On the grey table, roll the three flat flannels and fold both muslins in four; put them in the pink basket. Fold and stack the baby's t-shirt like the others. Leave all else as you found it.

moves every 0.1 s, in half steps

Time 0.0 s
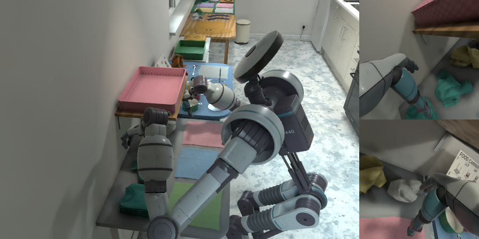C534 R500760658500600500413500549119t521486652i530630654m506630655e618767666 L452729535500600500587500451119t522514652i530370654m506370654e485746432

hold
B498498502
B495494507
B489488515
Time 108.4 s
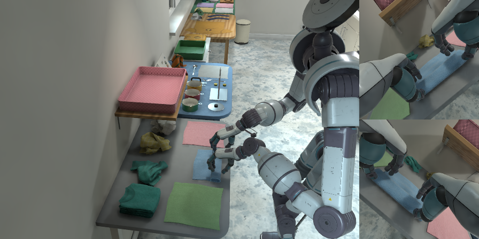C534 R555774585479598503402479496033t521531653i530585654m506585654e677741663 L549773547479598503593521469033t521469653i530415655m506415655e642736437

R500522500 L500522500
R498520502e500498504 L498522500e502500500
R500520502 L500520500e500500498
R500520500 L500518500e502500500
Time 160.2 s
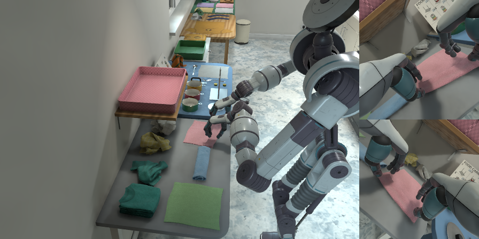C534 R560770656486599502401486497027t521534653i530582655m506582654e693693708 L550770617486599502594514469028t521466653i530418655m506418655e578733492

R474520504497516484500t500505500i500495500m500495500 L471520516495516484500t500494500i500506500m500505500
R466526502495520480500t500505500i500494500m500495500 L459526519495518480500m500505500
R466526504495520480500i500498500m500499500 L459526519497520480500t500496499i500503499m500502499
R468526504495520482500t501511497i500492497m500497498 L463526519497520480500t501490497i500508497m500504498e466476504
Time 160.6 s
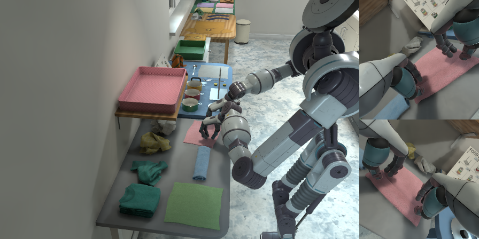C534 R554775656500600500401500511016t521540653i530576655m506577654e685702705 L543775620499600499590501456015t521459653i530425654m506423654e573730493

R472524504497518484500t500501500i500499500m500499500 L465522516497518480500t500501500i500501500m499500500
R482520501497512488500t500503499i500497499m500498500 L479520509499512486500t500497500i500502500m500501500
R492516501t501508497i500494498m500497499 L490516505t501492498i500505499m500503500
R500514500t500498500i500501500m500501500 L500516500t501487496i500508497m501505498
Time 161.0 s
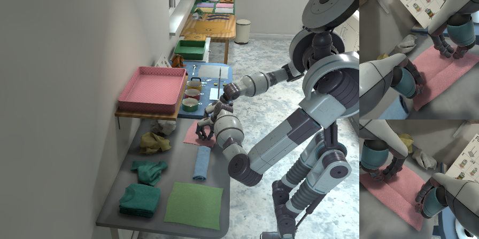C534 R551779657507600497402507518003t522548650i530569652m506574653e678709701 L539779622506600497586493450002t522452651i530431653m506426654e569727495

R504516500t499494502i500505502m500501501 L502514500t499505502i500495501m500499501
R502514500 L502516498t499510503
R500514500 L500516500
R498510500
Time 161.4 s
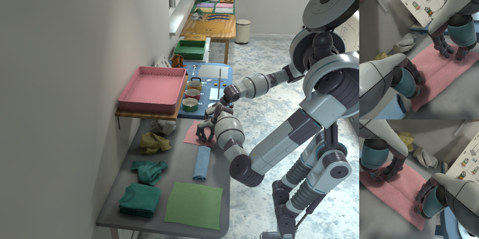C534 R551782657506600498402507517015t521540653i530575655m506576654e679710700 L539782622506600497586493450012t521458653i530426654m506426654e571728494

Lt500503500
Rt501500500 Lt500503501
Li500498501m500498501
Rt501498500i500502500m500502500 Lt500505501i500496501m500496501
R502500500t501497501i500503500m500503500 L502504498t500506501i500495501m500495501
R504500498i500503500 L504504498
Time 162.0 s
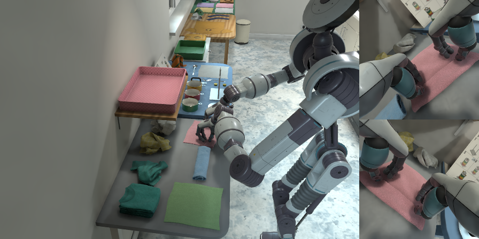C534 R552782656506600498402506517017t521540653i530576655m506577654e679710700 L539782622506600498586493450016t521460653i530424654m506424654e571728494

R504500498502500502500t500494501i500506500m500505500 L504504498500500502500t500508501i501492501m500493501
R504502498t500496500i500504500m500501500 L504504498t501505501i501495501m500495501
R504502500t500493500i500506500m500504500 L506504498t501508500i500492500m500492500
R504500500t500495500i500503500m500501500 L506504498t500505500i500494500m500495500
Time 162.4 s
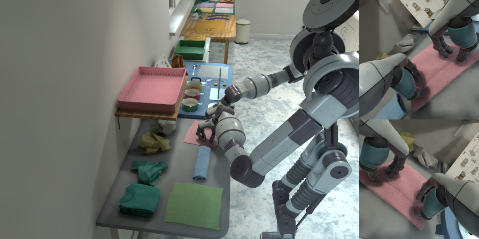C534 R553782656505600499402506517024t522536653i530581654m506580654e680711700 L540781622505600498586494450025t522465654i530420655m506419654e571729494

R506500498500500502500t500492500i500506500m500504500 L506506498500500502500t500508499i500492500m500493500
R506500498 L504504498t500507500i500493501m500494501
R506502498t500491500i500507500m500505500 L506504498t500510500i500490501m500492501
R504502500t500494500i500504500m500503500 L506504498t500509501i500491501m500492501
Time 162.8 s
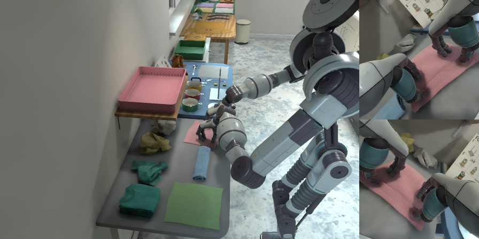C534 R554782656504600499402505518037t522528653i530588654m506585654e682710700 L542782621504600498587495450038t522472653i530413655m506412654e572729493

R504502500500500502500t500492499m500505500 L506504498t500509500i500490500m500492500
R504500500t500494500 L504504498500500502500t500508500i500491500m500493500
R506502498t500494500i500502500m500505500 L504504498t500507500i501492500m500493500
R506500498t500495500i500503500m500505500 L506504498t500507500i501492500m500493500
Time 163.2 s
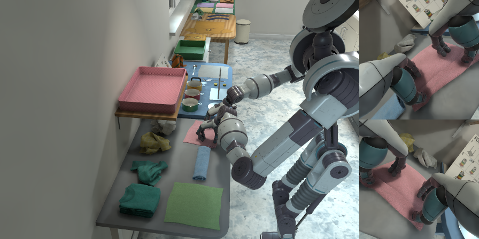C534 R555782655503600499402504518048t522521653i530590654m506590654e683710700 L542782621503600499587497450054t521480653i530405654m506405654e573730492

R506502498t500495500i500503500 L506504498t500502500i500496500m500496500
R504500498500500502500m500503500 L506504500500500500500t500492500i500504500m500503500
Rt500499500 L504506500t501482498i499512499m500508499
Rt500504500i500499500m500499500 Lt502473495i500519497m500511498
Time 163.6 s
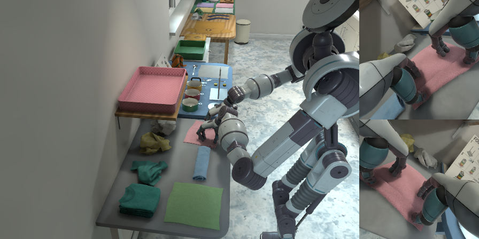C534 R556782655503600499402503518055t522518653i530593654m506594654e684710699 L543782621503600499587497450046t521473652i530407654m506405654e573730492

Rt500510500i500496500m500497500 Lt502477495i500516497m500509499
Rt501515499i500492499m500495499 Lt501490498i500508499m500506500
Rt501515498i500491499m500495499 Lt499502502i500501501m500504501
Rt500508499i500495499m500496500 Lt499507503i500498502
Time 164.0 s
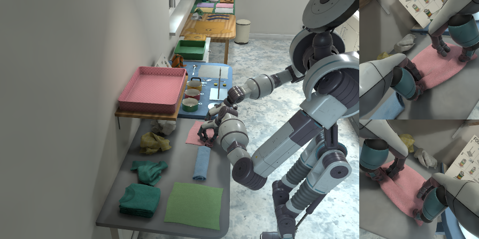C534 R556782655503600499402503518035t522532652i530586654m506589653e684710699 L543782621503600499587497450015t523454649i530422652m506415653e573730492

Ri500497500m500497500 Lm500502501
R500502500t499498501i500500501m500498501 Lt499505502i500499501m500502501
hold
Rt500498501m500498501 Lt500504501
Rm500498500 Lt500503501m500501500
Ri500499500 Lt500503501i500498501
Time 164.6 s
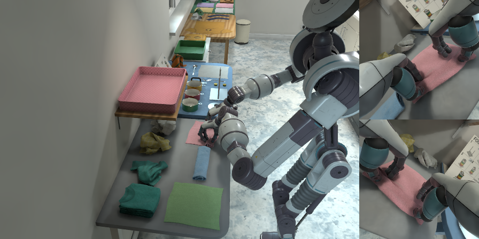C534 R556782655503600499402503518031t522533653i530583654m506584654e684710699 L543782621503600499587497450021t522461652i530420654m506418654e573730492

Rt500499500m500499500 Lt500503501
Rt500498500 Lt500503501
hold
hold
Rt500499501i500501500
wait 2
Rm500499500
hold
Rt500497500i500502500m500502500 Lt500506501i500495501m500497501
Rt500492500i500508501m500509500 Lt500513501i500489501m500490501
Rt500488500i500512500m500513500 Lt500518500i500484500m500486500
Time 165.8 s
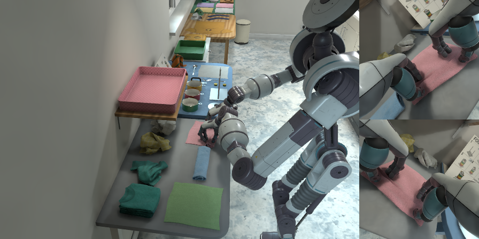C534 R556782655503600499402503518038t521529653i530587654m506587654e684710699 L543782621503600499587497450030t521466653i530416655m506415655e573730492

Rt500489500i500511500 Lt500516500i500486500m500487500
Rt500492500i500508500 Lt500513500i500489500m500491500
Rt500494500i500505500m500503500 L500504500t500509500i500492500m500494500
Ri500502500 Le494496498
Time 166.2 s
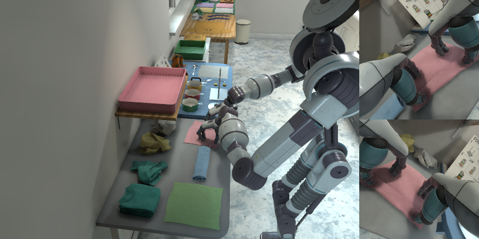C534 R556782655503600499402503518058t521518653i530598655m506596654e684710699 L543782621503600499587497450058t521481653i530403654m506402654e573730492

Rt500497500i500499500m500502500 Li500495500
hold
Rt500499500 L500504500500500500500t500497500i500501500
Lt501490500i500505500m500502500
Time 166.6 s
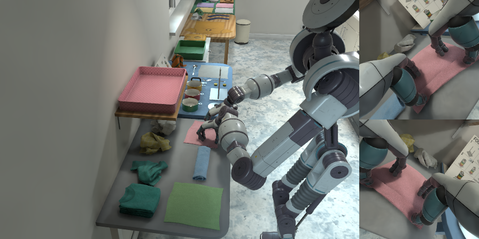C534 R556782655503600499402503518060t521517653i530597654m506598654e684710699 L544782621503600499587497450061t521483653i530402654m506401654e572730492

Lt501484499i500509500m500504500
Lt501484498i500510499m500505499
Rt500505500i500497500m500499500 Lt500491499m500505500
Rt500509500i500495500m500498500 Lt500498500m500504500
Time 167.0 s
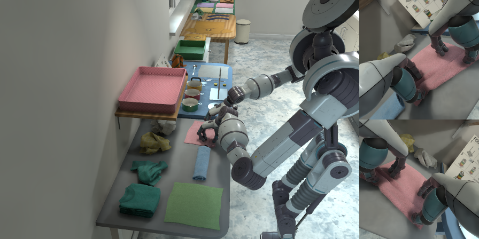C534 R556782655503600499402503518057t521519653i530596655m506597654e684710699 L543782621503600499587497450038t522468652i529412653m506406654e572730492

Rt501511499i500494499m500497499
Rt500507500m500496500 Lt500502501i500500501
Rt500503500 Lt500503501m500501501
Rt499500500i500499500m500498500
Rt500499500i500499501m500498500 Lm500502500
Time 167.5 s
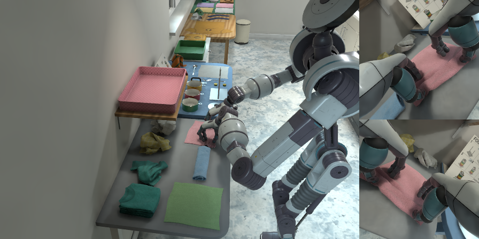C534 R556782655503600499402503518045t522527653i530591654m506593654e684710699 L543782621503600499587497450038t522469652i529412654m506408654e572729492

hold
R502494500t501508499i500493500m500495500e499490508 L500498500t500493499i500505499m500504499
R504484502502500502500t501520496i500486498m500492499 L502488498500500502500t501482496i500512497m500507498
R504478502502498504500t502530492i500480495m500488497 L502480498502500506500t502472492i500519495m500510498
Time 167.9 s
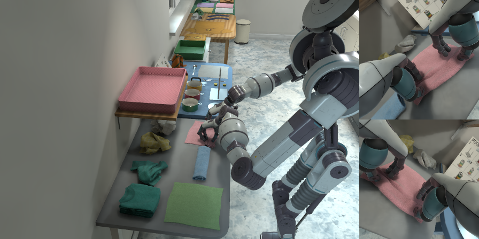C534 R556780655502600500402502518022t522540651i530580653m506586653e684708701 L544780620502600499587498450018t522457650i529421652m506415653e572729492

R504478500502498506500t502525492i500483495m500489497 L504476496502500506500t502477493i500515496m500509498
R510482497502500506500t499486504i500508502m500503501 L508482493502500506500i500510498m500508499
R518488495503500508500t498480507i500512504m500503503 L512488493503500508500t498522507i500488505m500498503
R524496494503500508500 L516494493503500508500i500489504
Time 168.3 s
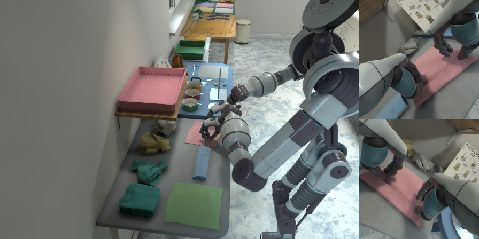C534 R558777655497600501402497517025t522537652i530581654m506584654e688707701 L545777619497600501587503450012t522455651i529423653m506420654e573730489

R524494494503500510500i500502501 L520494493503500510500
R522496494503500508500m500499500 L518494495503500508500
R514498495502500504500t500499500
L500498500500500502500
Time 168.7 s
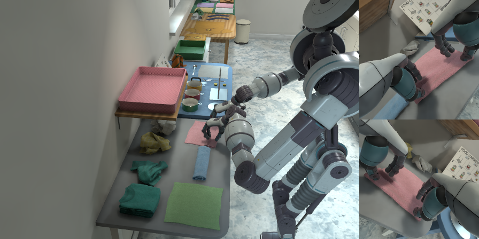C534 R562775654492600503402492517028t521534653i530582654m506582654e694706700 L548776618492600503586508450028t521466653i530418655m506418655e575731487

L498502500
hold
R500502500
R502500500
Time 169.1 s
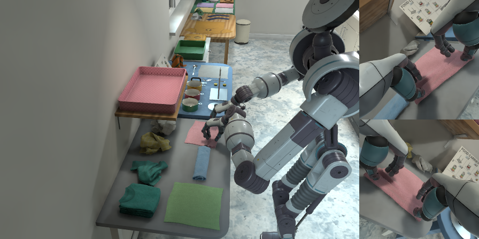C534 R561776654492600503402492517028t521534653i530582654m506582654e694706700 L547776618492600502586508450028t521466653i530418655m506418655e575731487

R506502500 L506502498
R512506499 L514506493
R516512497500500502500 L519510491
R518512497 L521510491
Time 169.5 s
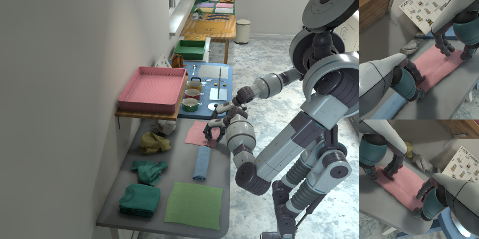C534 R564777653492600503402491517028t521534653i530582654m506582654e696706699 L550777617492600503586508450028t521466653i530418655m506418655e576732486

R514514497500500502500 L516512493502500504500
R508518499502500504500 L510516495502500506500
R504522498502500506500 L504520498502500506500
R504520498503500508500 L504520498502500506500
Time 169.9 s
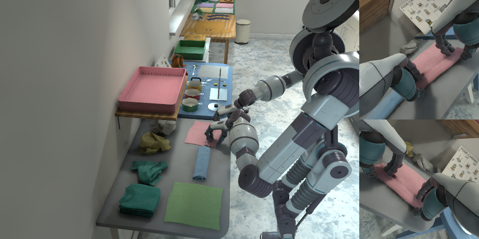C534 R565781653489599504402488517028t521534653i530582654m506582654e699707696 L552780616489599504586512450028t521466653i530418655m506418655e579733485

R502514500502500506500 L502514500
R502506500 L502508500
L500502500500500502500
hold
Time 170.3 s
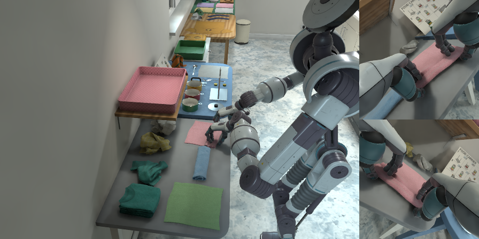C534 R565782653487599505402486517028t521534653i530582654m506582654e701709694 L552781616487599505586514450028t521466653i529418655m506418655e580734484

hold
Rm500499500 Lt500498500i500501500m500501500
Rt500504500i500496500m500496500 L498502500t500495500i500504500m500505500
Rm500495500 Lt500495500i500505500
Rt500504500i500495500m500495500 Lt500495500i500505500m500505500
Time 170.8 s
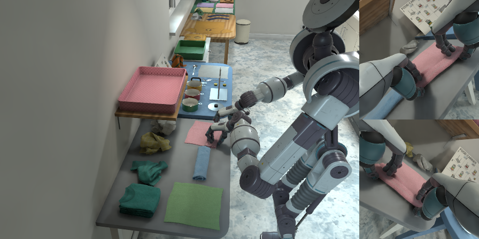C534 R565782653487599505402486517022t522536653i530580655m506579655e701709694 L552781616487599505586514450020t521463653i529421655m506422655e580734484

Rt500504500i500495500m500495500 Lt500496500i500505500m500506500
Ri500495500m500495500 Lt500496500i500505500
Rt500504500i500495500m500495500 Lt500496500i500506500m500506500
Rt500504500i500494500m500495500 Lt500495500i500506500m500506500
